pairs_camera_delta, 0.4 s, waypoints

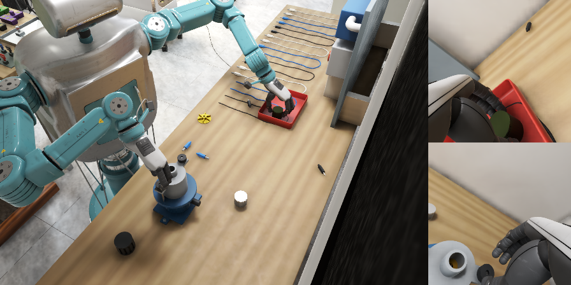R -146 94 906, 4 68 74, 64 55 -53, 31, tips 15 24 124, 21 70 125, 4 70 125. L 246 -120 1313, 3 68 73, -91 -29 30, 40, tips 15 -18 124, 21 -72 126, 4 -73 125. Camera 920, -3 -68 -73

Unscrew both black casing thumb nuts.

R: position x=+0 y=+0 z=+0 grip=-1 thumb thumb_x=+0 thumb_y=+0 thumb_z=+0 index index_x=+0 index_y=+0 index_z=+0 middle middle_x=+0 middle_y=-1 middle_z=+0 | L: position x=+0 y=-7 z=-8 grip=+15 thumb thumb_x=+0 thumb_y=+6 thumb_z=+0 index index_x=+0 index_y=-9 index_z=+0 middle middle_x=+0 middle_y=-8 middle_z=+0
